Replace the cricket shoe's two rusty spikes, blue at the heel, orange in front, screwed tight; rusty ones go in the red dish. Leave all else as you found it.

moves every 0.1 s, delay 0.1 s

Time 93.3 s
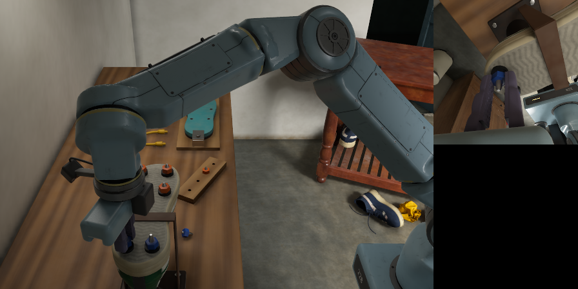C535 R467626367500600500543500590016e537564408

R503501498500548500500
R502501497500550500500
R502501497500551500500e503496492
R501501497500551500500
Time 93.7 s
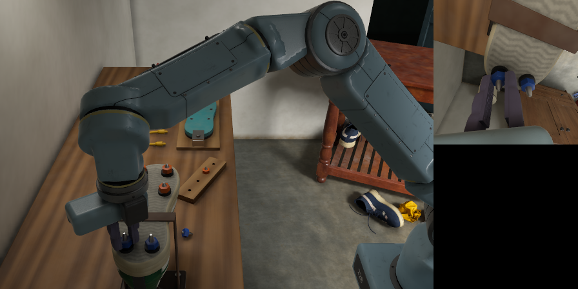C535 R468626366500600500593500537016e539561404

R500501497500551500500
R500501497500551500500
R499501497500551500500
R498501497500553500500
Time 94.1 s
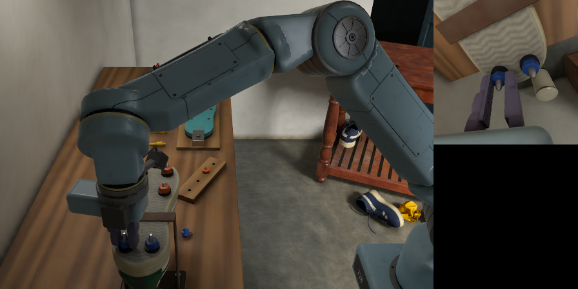C535 R468626365500600500592500462016e540560399

R498501497500553500500
R497501498500552500500e500499491
R497501498500552500500
R496501499500553500500
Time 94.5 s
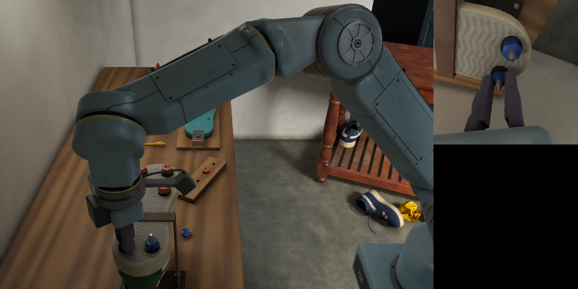C535 R467626364500600500536500407016e540559394

R496501500500554500500
R496501501500554501500
R497501501500553501500
R497501502500554500500
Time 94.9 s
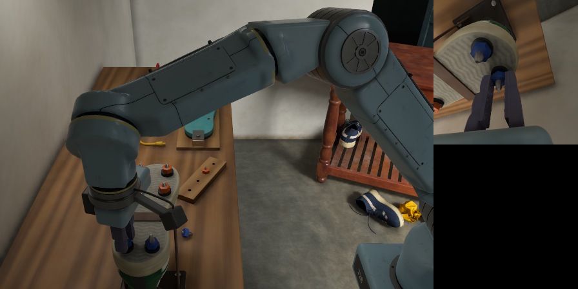C535 R465626364500600500457500410016e541558389

R497501503499553500500
R498501503499553500500e501500494
R498501503500553500500
R499501504500554500500
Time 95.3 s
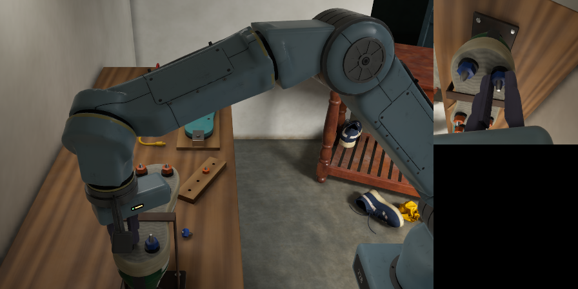C535 R464626365500600500405500469016e541558385

R500501504500553501500
R500501504500552500500
R501501503500554500500
R502501503500553501500
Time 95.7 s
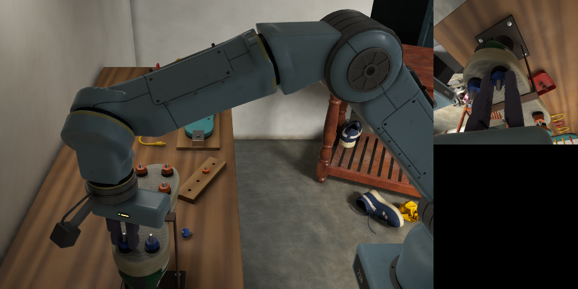C535 R464626367501600500412500548016e542558380

R502501503500553501500e504497493
R503501502499553500500
R503501502500552501500
R503501501500550501500
